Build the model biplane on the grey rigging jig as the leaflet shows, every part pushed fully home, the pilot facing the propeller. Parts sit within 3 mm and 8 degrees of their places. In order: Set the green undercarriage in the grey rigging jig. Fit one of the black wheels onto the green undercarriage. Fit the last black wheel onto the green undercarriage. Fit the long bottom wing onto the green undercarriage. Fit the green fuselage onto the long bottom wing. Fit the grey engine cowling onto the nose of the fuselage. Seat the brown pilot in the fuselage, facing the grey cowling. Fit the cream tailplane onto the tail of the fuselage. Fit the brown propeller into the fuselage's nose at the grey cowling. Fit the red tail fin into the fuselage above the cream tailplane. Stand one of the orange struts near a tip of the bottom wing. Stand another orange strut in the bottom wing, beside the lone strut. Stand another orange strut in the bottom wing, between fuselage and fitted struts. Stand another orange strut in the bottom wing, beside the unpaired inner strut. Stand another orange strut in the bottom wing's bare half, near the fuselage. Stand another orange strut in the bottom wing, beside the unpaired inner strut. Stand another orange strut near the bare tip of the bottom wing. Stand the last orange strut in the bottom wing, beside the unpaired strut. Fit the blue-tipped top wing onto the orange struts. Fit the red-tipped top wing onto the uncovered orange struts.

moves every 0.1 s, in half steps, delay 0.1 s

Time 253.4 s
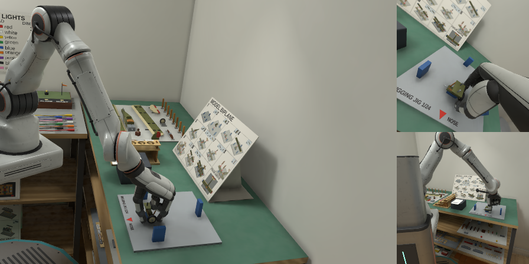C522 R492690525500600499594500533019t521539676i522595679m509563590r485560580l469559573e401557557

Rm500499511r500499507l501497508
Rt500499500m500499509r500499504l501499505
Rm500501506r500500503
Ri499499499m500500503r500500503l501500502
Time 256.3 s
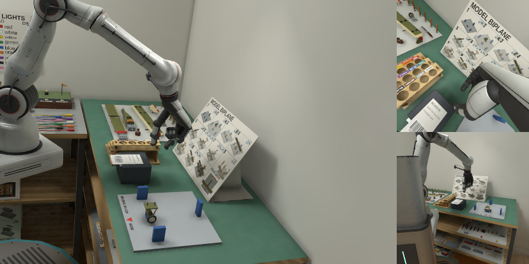C522 R489660608466593487579535550023t521536676i522598678m508562605r486557594l469556584e393548590

R497500610490498504500
R496498609490498501500
R496498609490498499500
R494498610490500499500
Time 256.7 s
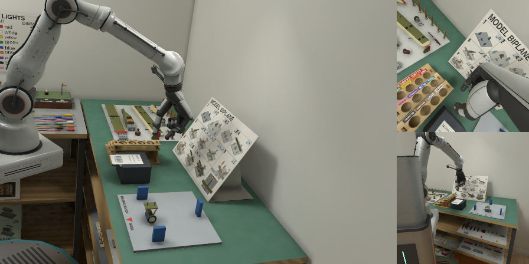C522 R489660632464591479577542548023t521536676i522598678m508562605r486557594l469556584e397550599

R494500610490500496500
R493500609490500493500
R493498609492502492500
R494498607490502490500
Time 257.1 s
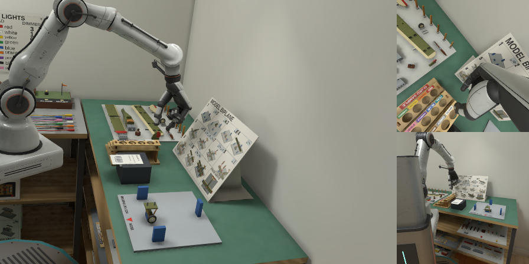C522 R488660656466589471579544544023t521536676i522598678m508562605r486557594l469556584e401554610

R494498607492502489500
R490498609493502487500
R490496609494502486500
R491498607496502484500
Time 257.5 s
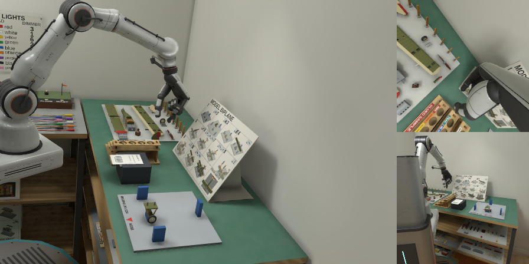C522 R486660679473590465583540539023t521536676i522598678m508562605r486557594l469556584e403560622

R491498607497502483500
R491498605500502480500
R491498607501502479500
R490498606504504479500
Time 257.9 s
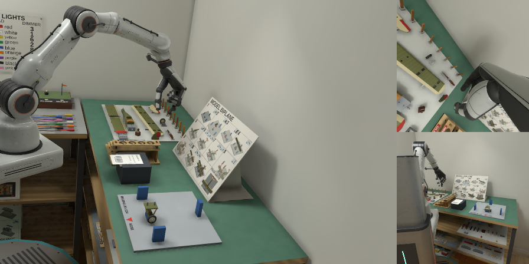C522 R486660703484592463588530536023t521536676i522598678m508562605r486557594l469556584e402568635

R490498606506504477500
R491498605506502475500
R491508599504502476500
R493522592504502479500
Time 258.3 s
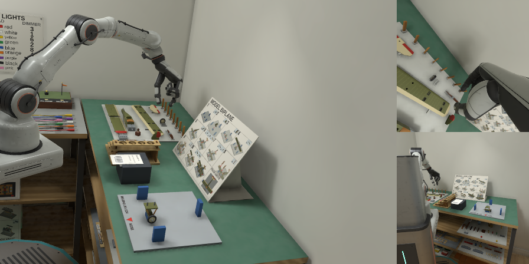C522 R484660727499594466593513534023t521536676i522598678m508562605r486557594l469556584e400580649

R494538571506500483500
R496552549504500487500
R499560530503500492500
R500564514503500494500
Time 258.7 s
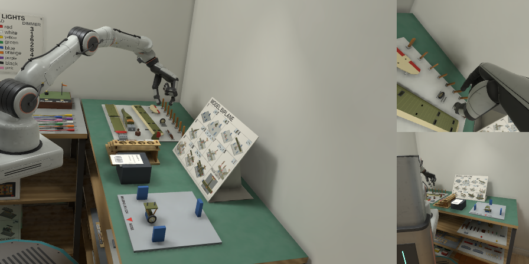C522 R483670742509594467594502533023t521536676i522598678m508562605r486557594l469556584e400592657

R501558504
R501548499
R501532496
hold
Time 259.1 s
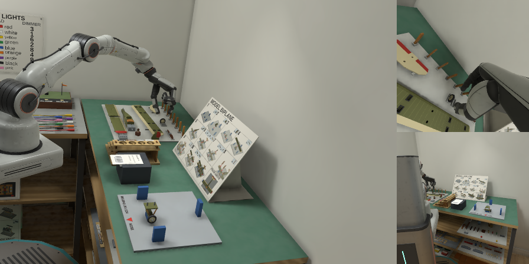C522 R483682743511594468594500533023t521536676i522598678m508562605r486557594l469556584e400595659

R500500497
hold
hold
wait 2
R499498493
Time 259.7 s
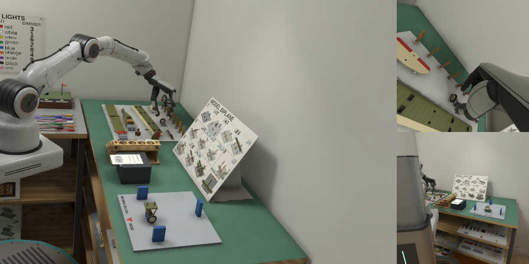C522 R484683743511594468594500533023t521536676i522598678m508562605r486557594l469556584e400595659

hold
R500496494
hold
hold
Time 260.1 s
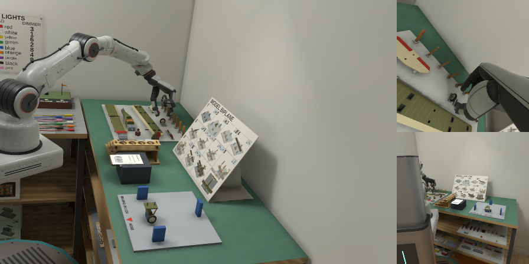C522 R484683743511594468594500533023t521536676i522598678m508562605r486557594l469556584e400594659

R500510497
R500524497
R500532497
R500532497
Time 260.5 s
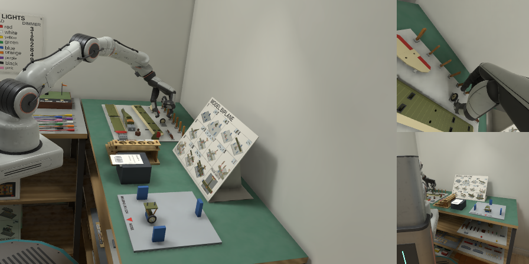C522 R484686743511594468594500533023t521536676i522598678m508562605r486557594l469556584e400596659

R500526497
R500516497
R500506497
hold
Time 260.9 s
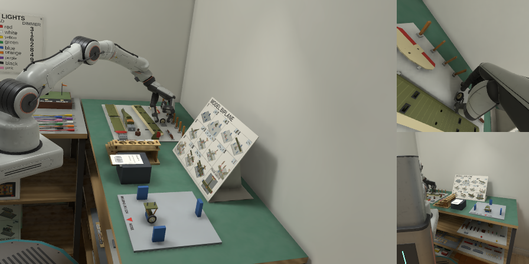C522 R484691743511594468594500533023t521536676i522598678m508562605r486557594l469556584e401598660

hold
Rt500502500i499498500
Rt500504500i499496500
Rt500504500i500495500
Rt500504500i500494500
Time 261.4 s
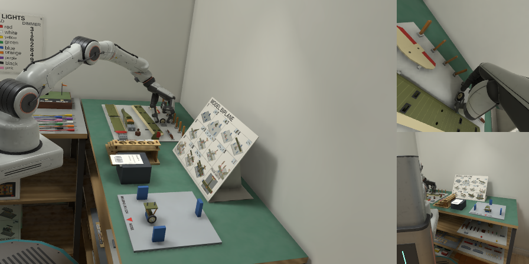C522 R484692743511594468594500533019t521539676i521596678m508562605r486557594l469556584e401598660

Rt500504500i500494500
Ri500494500
Rt500499500i500498499
Rt500505499i500493498m500500499r500500499l501500499
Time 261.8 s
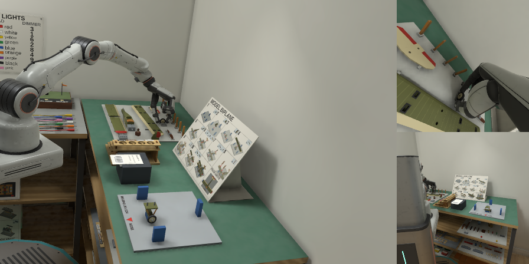C522 R484692743511594468594500533014t521542677i522591679m508562605r486557594l469556584e401598660

Rt501511497i502489497m500500495r500500496l501500496
Rt501515496i502486496r500500496
Rm500500495r500500496l501501496
Rt501515496i502486496m500500496r500500496l501501496
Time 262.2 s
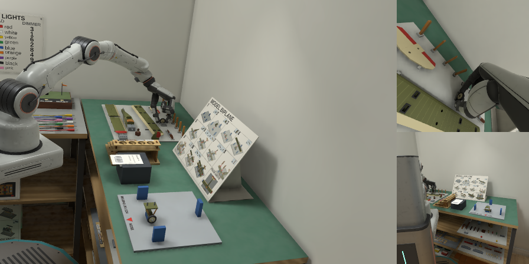C522 R484692743511594468594500533012t522543676i522589678m509562601r486557590l470556581e401598660

Rm500500496r500501496
Rm500500496r500501496l500501497
Rm500500496r500501496l500501497
R500496497m500500496r500501496l500501497
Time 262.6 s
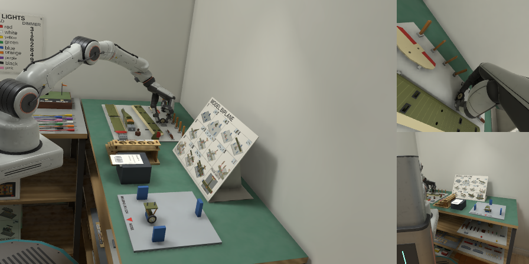C522 R484692743511594468594500533012t521543676i522589678m509562595r486558584l470558576e401598660

R500486497m500500496r500501497l500501497
R500472497m500501496r499502498
R500452500
R500434497m500501498r499502498
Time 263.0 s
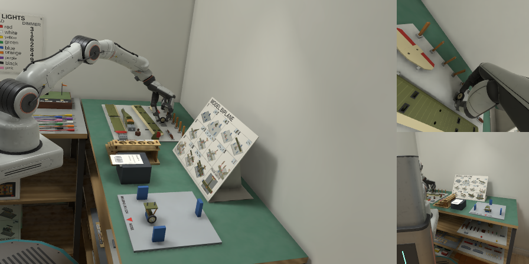C522 R484688742511594468594500533012t521543676i522589678m509563590r486559581l469559573e400595659

R500414497
R501400490499500501500
R501402470499496507500
R503412446500492517500
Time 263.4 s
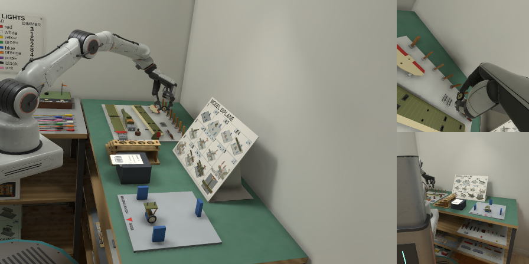C522 R484669742511594468594501533012t521543676i522589678m509564589r485560580l469559573e399587655

R506442421501488524500
R509472401501486530500
R507490391501484533500
R507494388501482533500
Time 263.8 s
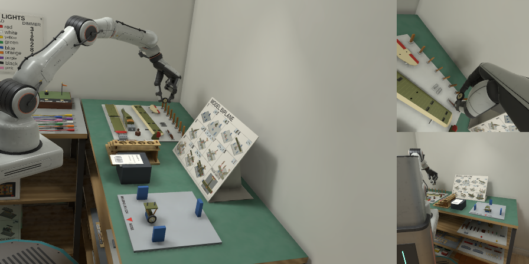C522 R484659724497595469589517543012t521543676i522589678m509564589r485560580l469559573e401571640

R504498388503484531500
R506500390504486527500
R504500388507486524500
R503500390508486520500
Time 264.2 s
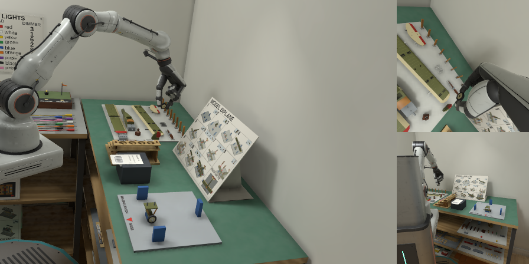C522 R484658701481594470577533554012t521543676i522589678m509564589r485560580l469559573e402561625

R504500388511488514500
R503498390514490511500
R502498385517492509500
R500498387518494504500t502514496i501487496
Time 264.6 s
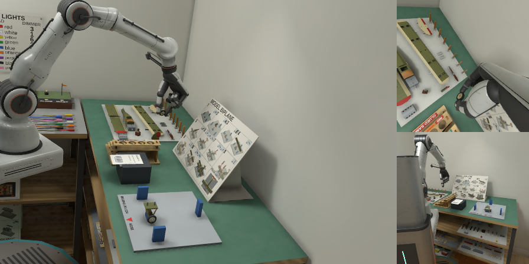C522 R485658677475594478568534565012t521543676i522589678m509564589r485560580l469559573e399554610

R497498390517494500500
R497498390517496497500
R497500390516498496500
R497500387513500493500
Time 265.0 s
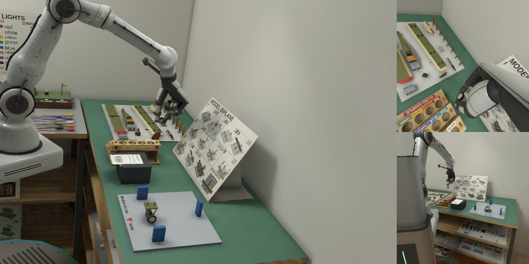C522 R485658654477597490566523571012t522543676i522589678m509564589r485560580l469559573e392548597

R497498390510502490500
R496498394507504487500
R494498393506506486500
R494500393501508484500
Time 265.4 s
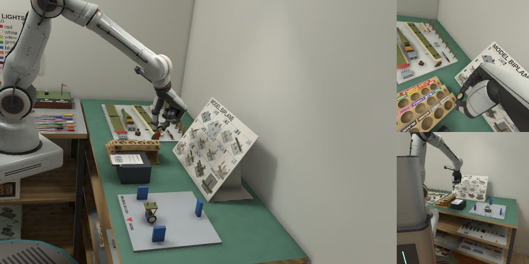C522 R485658631486599500569510571012t522543676i522589678m509564589r485560580l469559573e383545589

R494500393500510483500
R493500394499512482500
R494500395496514484500
R496500397492514486500
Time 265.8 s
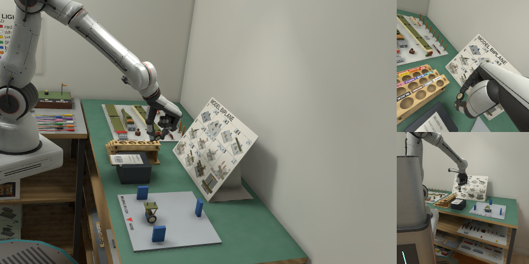C522 R485658607500600502576499565012t522543676i522589678m509564589r485560580l469559573e374543586

R497500398490516487500
R497500398487516490500
R499500397483518491500
R500500398482518493500
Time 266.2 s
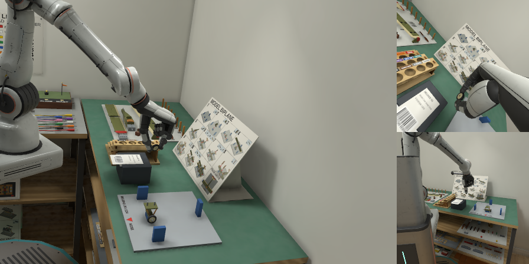C522 R486658584509599495583495556012t522543676i522589678m509564589r485560580l469559573e369542585

R499500400480520494500
R502502402479520496500
R502508408479520496500
R502518414480518497500
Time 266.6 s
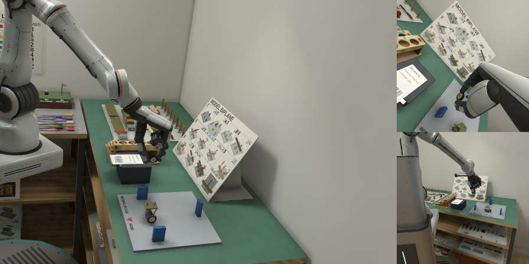C522 R486659561512597481590497543012t522543676i522589678m509564589r485560580l469559573e368542585

R501532431482516499500
R503544449484512499500
R501550470490506499500
R501550484494504500500
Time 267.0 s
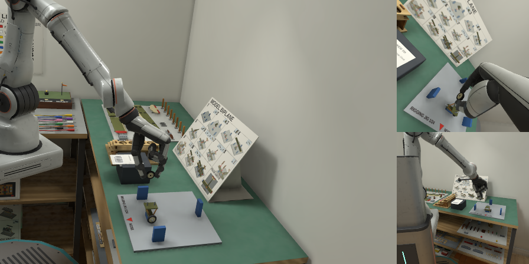C522 R486667546511595470594500533012t522543676i522589678m509564589r485560580l469559573e374543582

R501548493496502499500
R501544499
R500540503
R500538503
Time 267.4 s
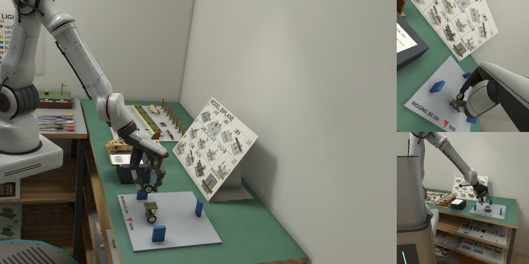C522 R486677544510594468595500532012t522543676i522589678m509564589r485560580l469559573e381544579

R500538503
R501536501
R501534501
R499530501
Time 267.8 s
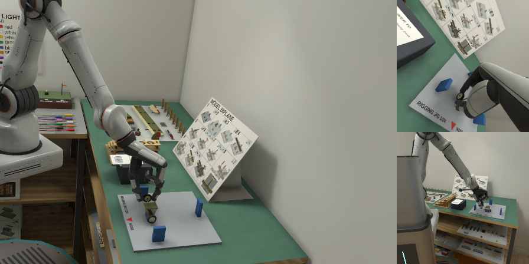C522 R486686544510594468595500532012t522543676i522589678m509564589r485560580l469559573e387546576

R499516501
hold
R500498500500500500500
Rt500514496
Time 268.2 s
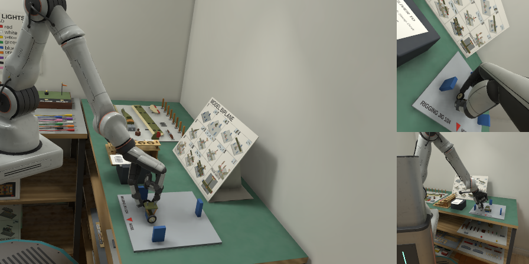C522 R486689544511594468595500532012t522543676i522589678m509564589r485560580l469559573e389547575

hold
R499498501
hold
R499498504
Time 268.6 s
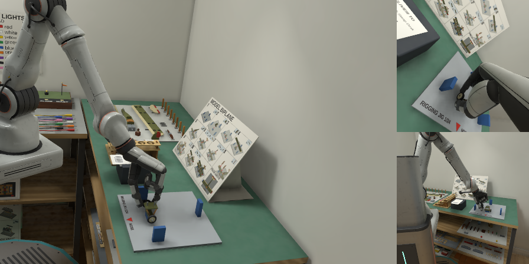C522 R486689544510594468595500532012t522543676i522589678m509564589r485560580l469559573e389547575

R500500506
R499500504
hold
R499498501
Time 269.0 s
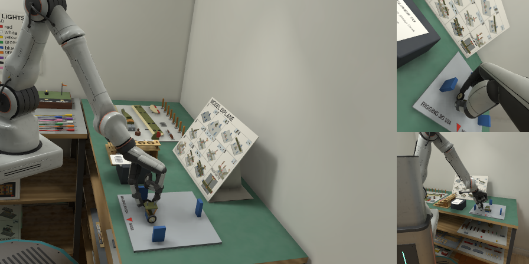C522 R486689545510594468595500532012t521543676i522589678m509564589r485560580l469559573e389547576

hold
R499500499
R500504492
R500506489
R500504494
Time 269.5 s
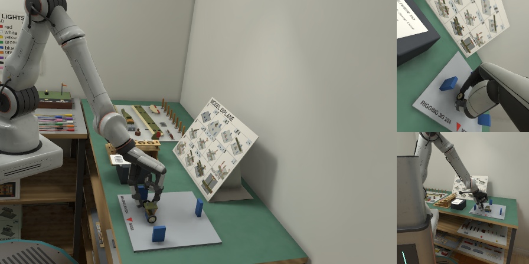C522 R486690544510594468595500532012t521543676i522589678m509564589r485560580l469559573e390547575

R500500497
R500498497
R500498497
R500498497
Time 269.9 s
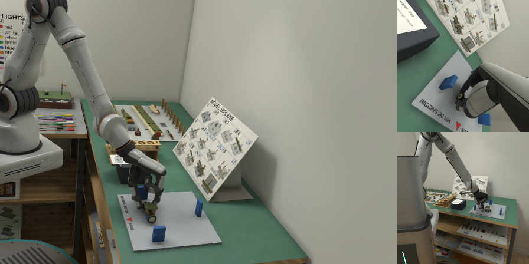C522 R486690543510594468595500532012t521543676i522589678m509564589r485560580l469559573e390548574

R500498497
hold
hold
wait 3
R503500494
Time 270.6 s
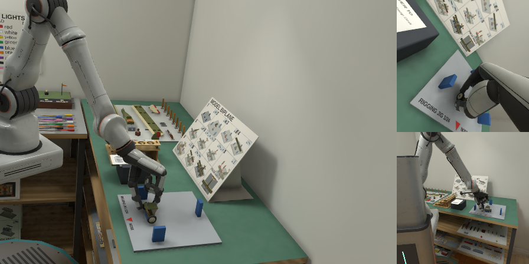C522 R486690542510594468595500532012t521543676i522589678m509564589r485560580l469559573e390548574

R504500487
R503498486
R503498489499500499500
R501498493
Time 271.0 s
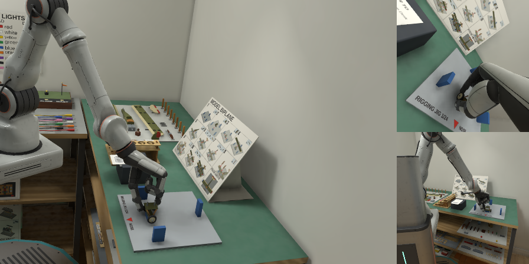C522 R487690540511594468595500532012t521543676i522589678m509564589r485560580l469559573e391548573

hold
R500498500
hold
hold
